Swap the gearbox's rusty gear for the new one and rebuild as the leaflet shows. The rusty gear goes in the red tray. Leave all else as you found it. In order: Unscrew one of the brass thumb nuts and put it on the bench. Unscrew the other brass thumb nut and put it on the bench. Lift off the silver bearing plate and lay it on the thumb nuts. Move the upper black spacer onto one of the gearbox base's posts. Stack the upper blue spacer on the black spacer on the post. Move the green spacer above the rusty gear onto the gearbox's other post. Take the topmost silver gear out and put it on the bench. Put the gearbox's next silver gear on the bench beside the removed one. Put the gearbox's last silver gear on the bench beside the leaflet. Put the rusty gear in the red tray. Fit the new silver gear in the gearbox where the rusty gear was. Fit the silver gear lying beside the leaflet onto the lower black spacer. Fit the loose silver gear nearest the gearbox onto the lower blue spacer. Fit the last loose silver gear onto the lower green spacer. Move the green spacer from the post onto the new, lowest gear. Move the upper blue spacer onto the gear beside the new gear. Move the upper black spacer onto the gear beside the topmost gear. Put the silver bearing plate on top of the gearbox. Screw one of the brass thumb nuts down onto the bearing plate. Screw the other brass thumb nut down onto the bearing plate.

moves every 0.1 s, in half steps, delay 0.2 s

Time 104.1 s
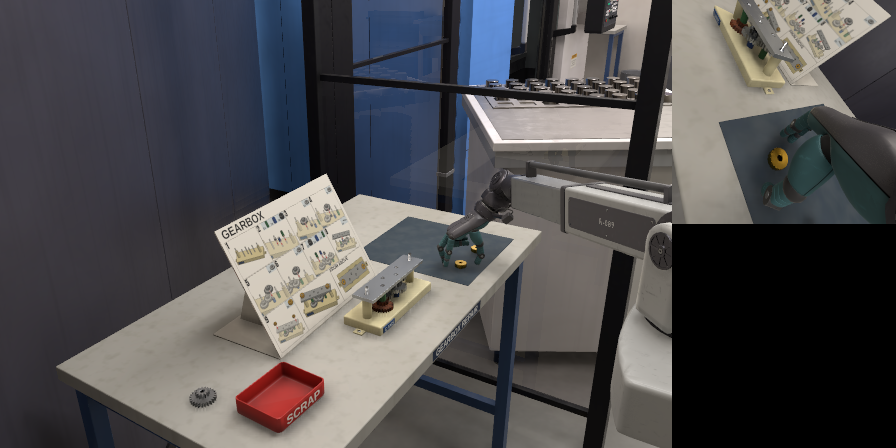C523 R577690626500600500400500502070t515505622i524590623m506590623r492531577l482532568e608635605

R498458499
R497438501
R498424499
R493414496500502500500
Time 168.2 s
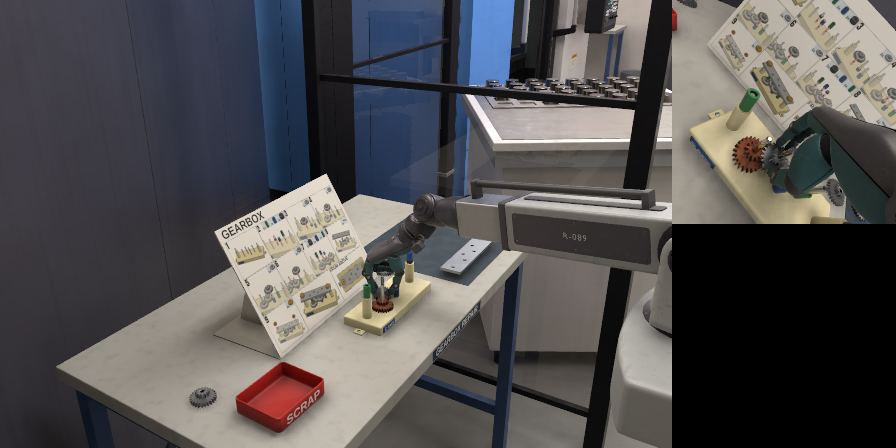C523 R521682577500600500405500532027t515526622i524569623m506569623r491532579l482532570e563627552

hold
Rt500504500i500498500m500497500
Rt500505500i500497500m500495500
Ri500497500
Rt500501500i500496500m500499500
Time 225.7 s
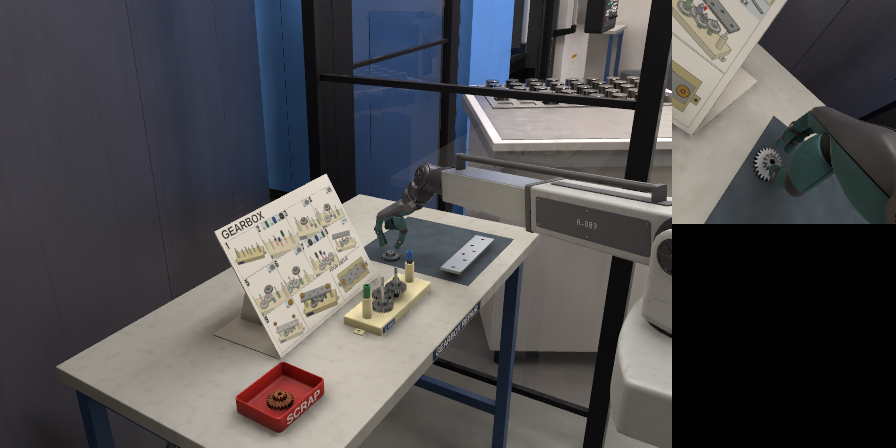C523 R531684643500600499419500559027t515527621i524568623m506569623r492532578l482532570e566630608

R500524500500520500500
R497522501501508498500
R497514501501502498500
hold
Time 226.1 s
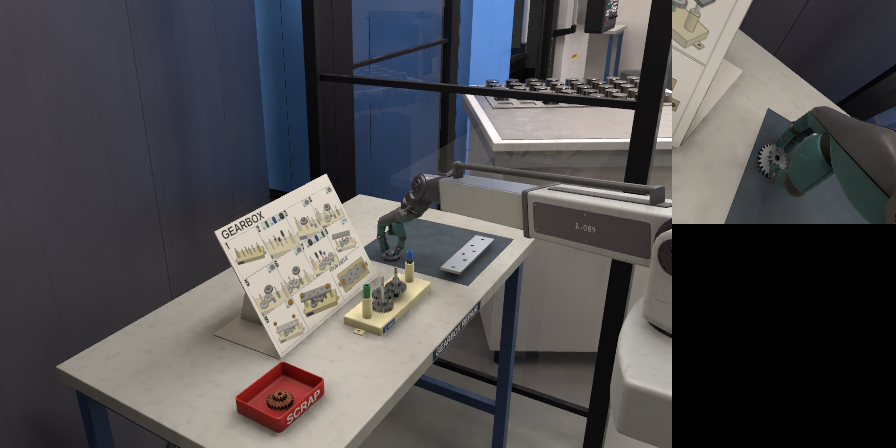C523 R532689644499600500431500573027t515527621i524568623m506569623r492532578l482532570e564633604

Rt500499500
hold
Rt500501500i500499500m500499500
R500500500t500504500i500496500m500496500
hold
Ri500496500m500496500
Ri500499500m500500499
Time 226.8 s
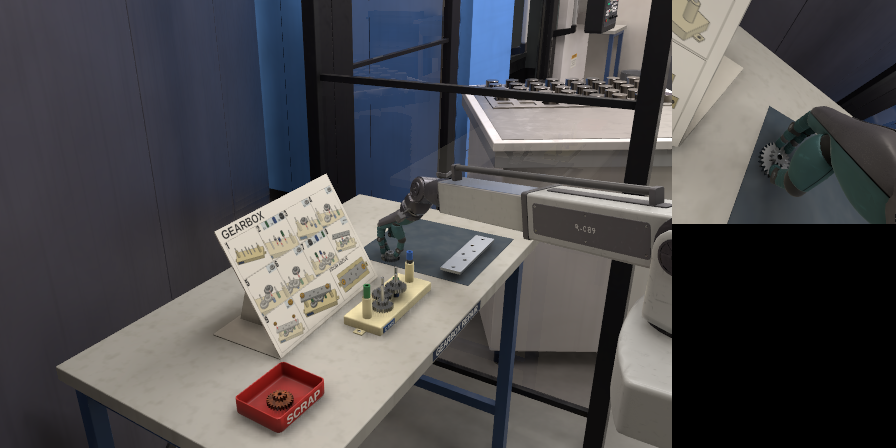C523 R531690644500600500432500573024t515528622i524566623m506567623r492532578l482532570e564635604

Rt501507498i499497499m500498499r500499497l501500498
Rt501513496i499494498m500496498r500499496l502499496
Rm500495498r500499496
Ri499493498m500494498r500499496l502499496
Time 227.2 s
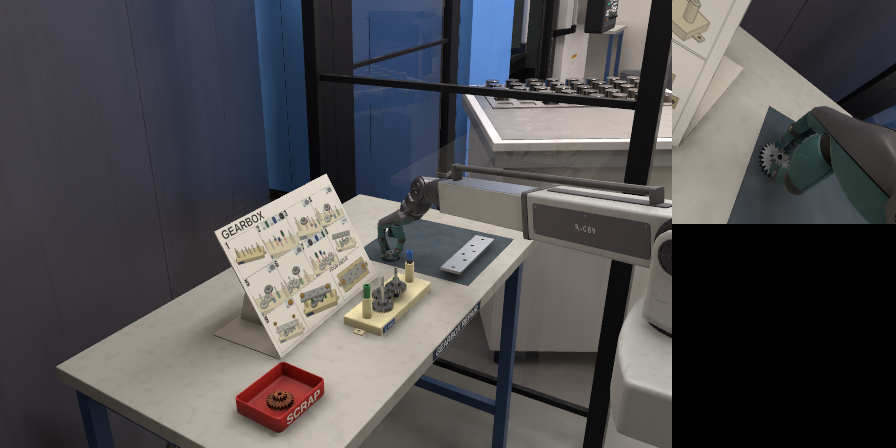C523 R531690644500600500432500573021t515529622i524565623m506565622r492531577l482532569e564635604

Rt500507498i499495499m500496499r500499496l501499496
Rr500499496
R500500500r500499496l501500496
Rr500499496l501500496
hold
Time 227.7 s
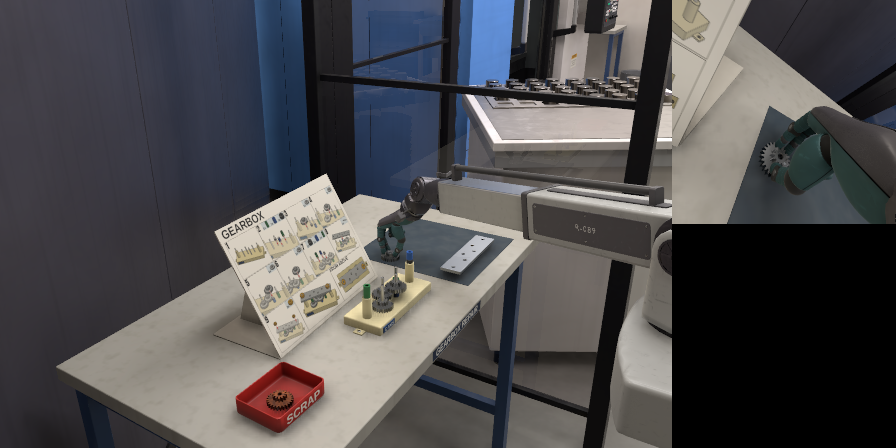C523 R531690644500600500432500573020t515530621i524565623m506565622r492530571l483530563e564635604

Rr500499496l500500498
hold
Rr500500496l500501498
hold
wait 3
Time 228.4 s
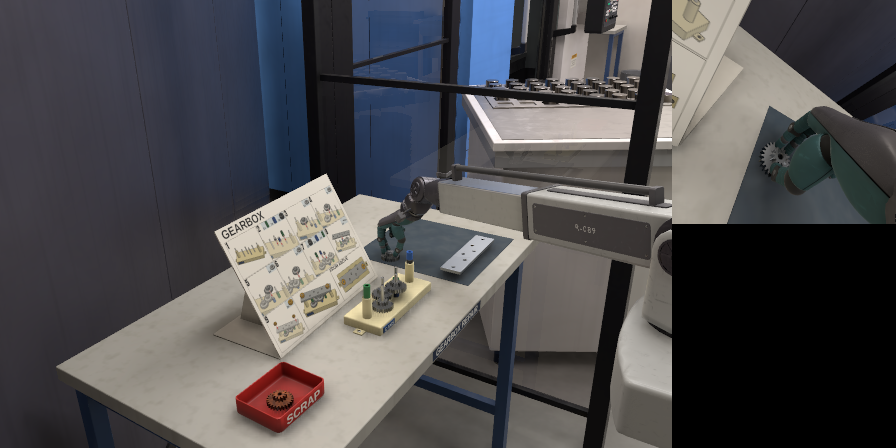C523 R532690644500600500432500573020t515530621i524565623m506565622r492529565l483531557e564635604

hold
R502500501
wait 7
R497492501
R499484502
R500480500
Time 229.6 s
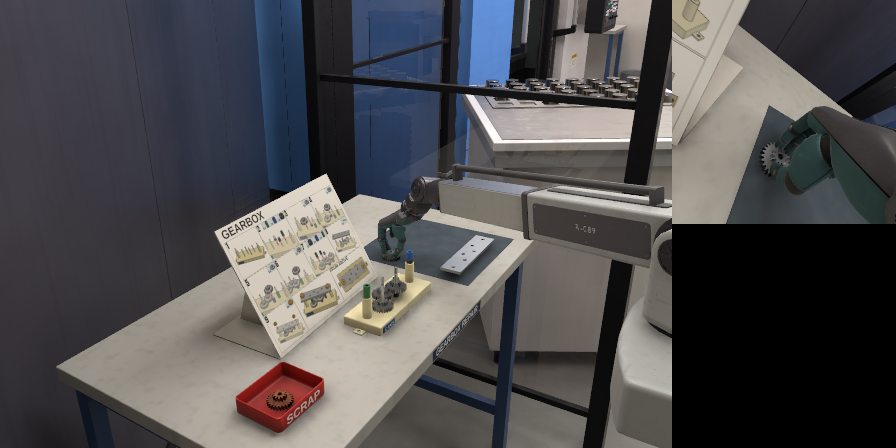C523 R532690644500600500432500573020t515530621i524565623m506565622r492529565l483531557e564635604

R500482500
R498488499
Rt501509497m500495498r500500498
Rt502511497i499494499m500494498
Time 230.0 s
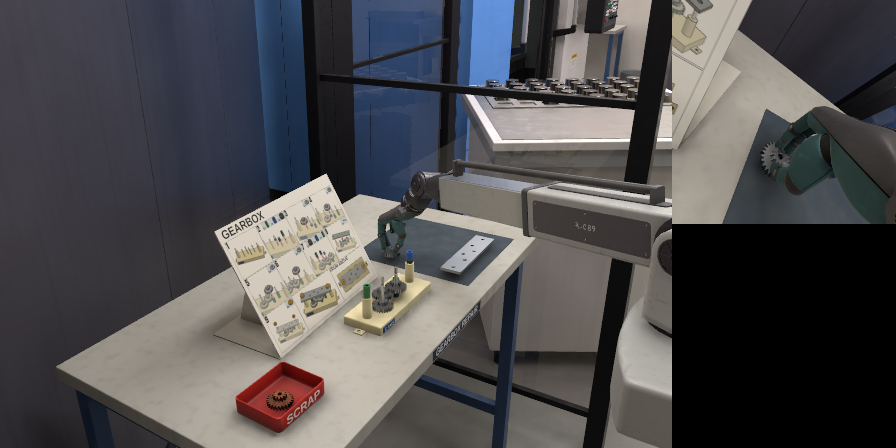C523 R532686644500600500432500573020t515530621i524565623m506565622r492529565l483531557e564632604

hold
R499496497t501512497i499493499
R499494478m500494498
R499486460
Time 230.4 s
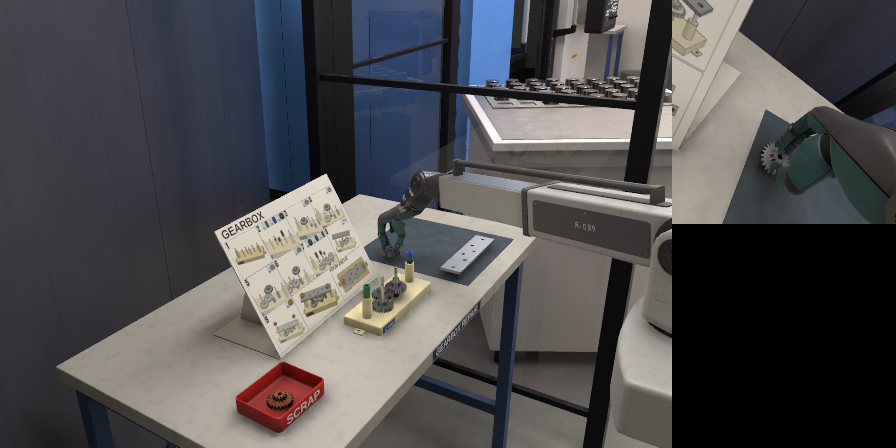C523 R532686644500600500432500573020t516530621i524565623m506565622r492529564l483531556e564632604

R499464448
R498442445
R498426450
R497422454
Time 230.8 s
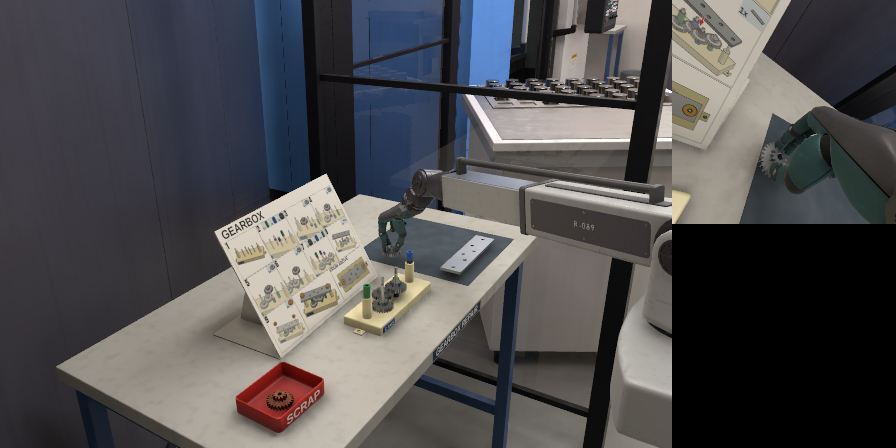C523 R531681635500600500432500573019t515530622i524564623m506564622r492529564l483531556e564628597

R497430447
R497442435
R495462422
R497480416
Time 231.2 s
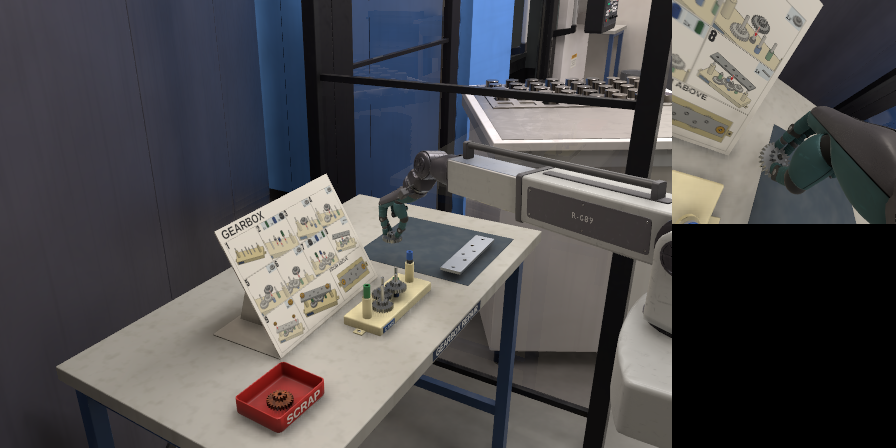C523 R531666624500600501432500573019t515530622i524564623m506564622r492529564l483531556e565615586

R497494412
R495498411
R495502411
R497506416
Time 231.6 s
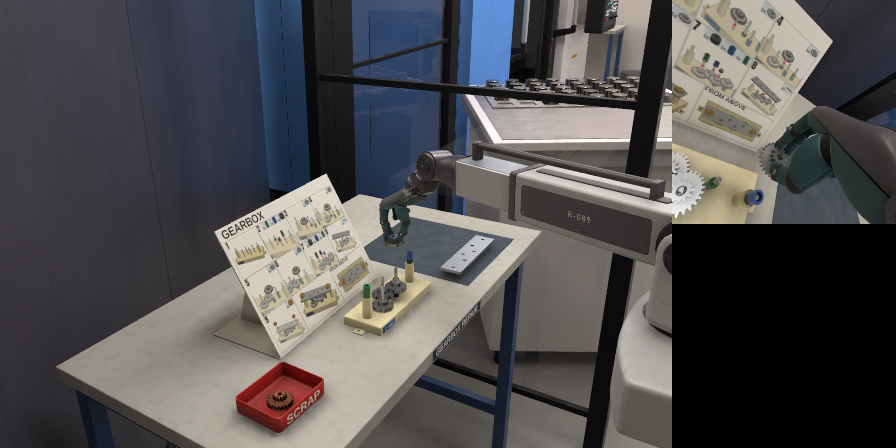C523 R530662605500600501432499573019t515530622i524564623m506564622r492529564l483531556e565610569

R497520442
R499532471
R498524492
hold
